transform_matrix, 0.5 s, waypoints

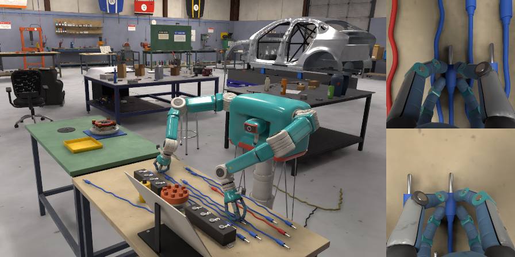R 475 -395 17, 1 -52 -85, -71 59 -37, 19, tips 0 -14 123, 15 0 123, 0 19 122, -19 0 122. L 473 272 19, 0 52 -85, 71 60 37, 21, tips 0 15 123, 15 0 123, 0 -19 123, -20 0 123. Base. Camera 1433 1184 803, -58 -76 -28, -80 60 2
right matrix: -0.700 -0.714 0.015 0.475 -0.615 0.593 -0.520 -0.395 0.363 -0.373 -0.854 0.017; gripper: 0.019; thumb: 0.000 -0.014 0.123; index: 0.015 0.000 0.123; middle: 0.000 0.019 0.122; ring: -0.019 0.000 0.122
left matrix: -0.704 0.711 0.003 0.473 0.606 0.598 0.524 0.272 0.370 0.370 -0.852 0.019; gripper: 0.021; thumb: 0.000 0.015 0.123; index: 0.015 0.000 0.123; middle: 0.000 -0.019 0.123; ring: -0.020 0.000 0.123
base: 0.000 0.000 0.000

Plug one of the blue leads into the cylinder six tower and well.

right matrix: -0.700 -0.714 0.011 0.475 -0.614 0.593 -0.521 -0.396 0.366 -0.372 -0.853 0.015; gripper: 0.001; thumb: 0.000 -0.007 0.120; index: 0.005 0.000 0.118; middle: 0.000 0.011 0.119; ring: -0.011 0.000 0.119
left matrix: -0.703 0.711 0.001 0.472 0.604 0.597 0.528 0.273 0.375 0.372 -0.849 0.017; gripper: 0.016; thumb: 0.000 0.011 0.123; index: 0.010 0.000 0.123; middle: 0.000 -0.018 0.123; ring: -0.019 0.000 0.123
base: 0.000 0.000 0.001
